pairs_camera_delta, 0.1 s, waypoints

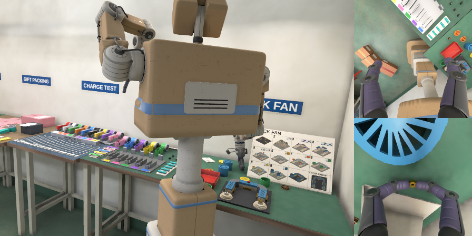R 398 321 1484, 10 98 17, 6 -18 98, 10, tips 0 -14 129, 0 12 130. L -190 -136 1207, -7 98 18, 93 -1 38, 126, tips 0 75 146, 0 -74 147. Base. Camera 558, 7 -98 -18

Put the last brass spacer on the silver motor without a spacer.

R: position x=+3 y=-49 z=-9 rotation rx=+0.0 ry=+0.8 rz=-0.1 grip=-10 thumb thumb_x=+0 thumb_y=+2 thumb_z=-1 index index_x=+0 index_y=-2 index_z=-2 | L: position x=+0 y=+0 z=+0 rotation rx=+0.1 ry=+0.0 rz=+0.0 | base forward=+1 left=+0 turn_left=+0.1
